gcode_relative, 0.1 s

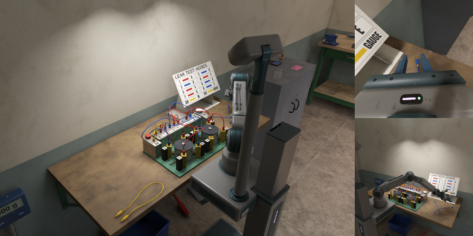R 577 -634 115, 55 -60 -58, -79 -60 -13, 36. Base. Camera -557 998 1094, 62 -59 -52, -68 -73 1

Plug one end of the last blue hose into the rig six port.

G91 G1 X2.2 Y-2.6 Z-12.2 A-1.6 B0.9 C1.2 S35.5
